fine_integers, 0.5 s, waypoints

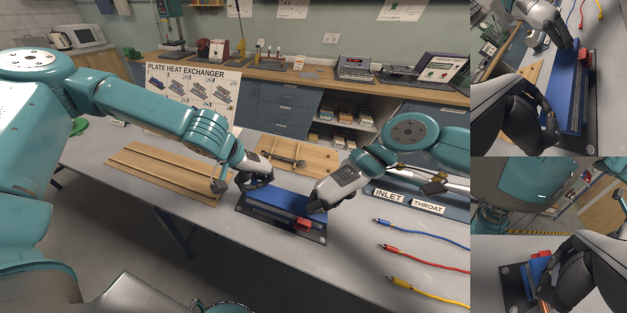R 422 -90 74, 0 0 -100, -62 79 0, 1, tips 18 35 106, 18 58 109, 6 44 64. L 424 78 74, 0 0 -100, -65 76 0, 2, tips 18 -34 106, 19 -58 108, 6 -44 64. Base. Head 22 44. Camera 173 31 436, 67 27 -69, 38 -93 0
42180,-8956,7400,-10255,29658,-7,129,1799,3459,10609,1819,5794,10905,629,4383,6441,42440,7757,7357,10852,-29471,11,201,1784,-3411,10594,1909,-5826,10785,638,-4396,6375,0,0,0,3853,7676

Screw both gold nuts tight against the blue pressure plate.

42336,-9044,7304,-4045,31133,60,0,2028,5530,9352,2356,3608,9248,629,4484,6256,42296,7609,7392,6309,-30771,41,37,2087,-5405,9320,2304,-3912,9403,637,-4475,6327,-11,4,2,3857,7677
